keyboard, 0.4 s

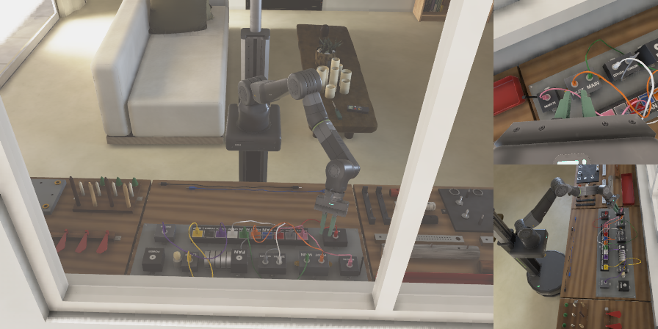R 284 1258 1191, -17 87 -46, -93 0 36, 19. Base. Camera 1422, 0 63 78, 100 0 0

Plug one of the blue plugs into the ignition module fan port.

> a1 r31 w53 i11 e10 l6
